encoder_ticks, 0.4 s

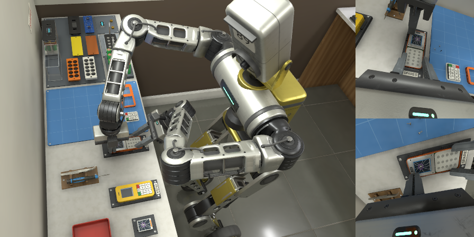R joints 100 20 -116 88 -79 68 -21, 468 -73 29, 0 1 -100, -100 8 0, 3. L joints 84 -7 -113 112 -148 97 -57, 371 -88 30, 77 -7 -64, -8 -100 1, 40. Torso joints 348. Base. Camera 572 534 1006, -30 -54 -78, -93 34 12
3191,2276,728,3054,1154,2822,1804,3,3005,1966,760,3317,365,3157,1394,40,348,0,0,2048

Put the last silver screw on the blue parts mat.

3193,2276,730,3054,1156,2824,1803,0,3001,1967,758,3311,372,3148,1388,40,347,0,0,2048
